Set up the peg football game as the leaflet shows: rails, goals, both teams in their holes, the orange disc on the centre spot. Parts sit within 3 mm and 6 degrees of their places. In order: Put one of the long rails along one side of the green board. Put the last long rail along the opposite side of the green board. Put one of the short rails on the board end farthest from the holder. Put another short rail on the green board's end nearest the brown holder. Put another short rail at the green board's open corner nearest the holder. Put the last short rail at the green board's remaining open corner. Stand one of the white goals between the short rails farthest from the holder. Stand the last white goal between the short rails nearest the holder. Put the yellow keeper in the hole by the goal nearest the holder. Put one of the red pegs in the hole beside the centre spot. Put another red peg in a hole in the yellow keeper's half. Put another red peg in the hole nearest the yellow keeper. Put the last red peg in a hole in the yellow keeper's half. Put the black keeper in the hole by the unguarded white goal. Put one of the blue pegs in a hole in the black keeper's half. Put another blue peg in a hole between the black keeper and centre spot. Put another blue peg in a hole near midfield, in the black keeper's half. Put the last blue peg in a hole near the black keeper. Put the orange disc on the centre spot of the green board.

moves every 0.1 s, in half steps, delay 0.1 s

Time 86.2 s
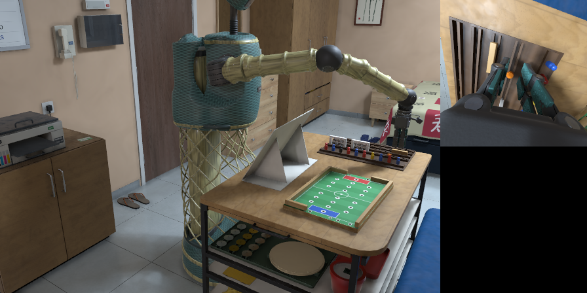C520 R722663710500600500441500419026e616557681

R528516541
R517520525
R506520513
R501512503
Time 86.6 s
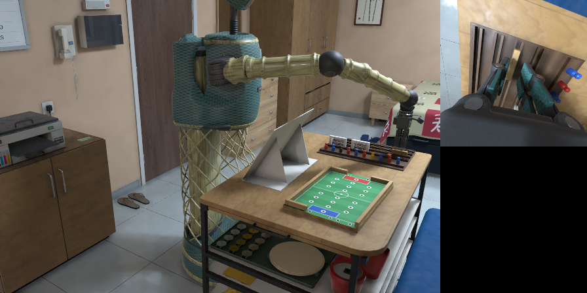C520 R727667717500600500442500419026e620562688

hold
R500500500
hold
hold
